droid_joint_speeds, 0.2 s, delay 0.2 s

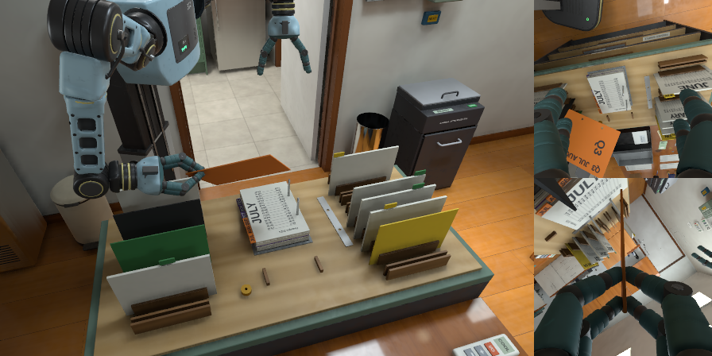R joints -31 126 -72 122 -108 -91 121, 261 -412 249, 85 47 -24, -26 77 58, 0, tips 19 -5 130, 19 7 130, -19 7 131, -19 -5 131. L joints 117 13 -100 95 -64 71 91, 418 -72 372, 5 -22 -97, 97 23 0, 112, tips 19 66 131, 19 -66 131, -19 -66 131, -19 66 131. Torso joints 843. Base. Camera 534 -999 768, -14 75 -65, 99 17 -2

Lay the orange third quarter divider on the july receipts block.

[0.16, -0.35, 0.65, 0.28, 0.80, 0.53, -0.10, 1.00, 0.000, 0.000, 0.000, 0.000, 0.000, 0.000, 0.000, 0.000, 0.000, 0.000, 0.000, 0.000, 0.00, 0.00, 0.00, 0.00, 0.00, 0.00, 0.00, 0.00, 0.000, 0.000, 0.000, 0.000, 0.000, 0.000, 0.000, 0.000, 0.000, 0.000, 0.000, 0.000, -0.002, 0.000, 0.000, 0.00]
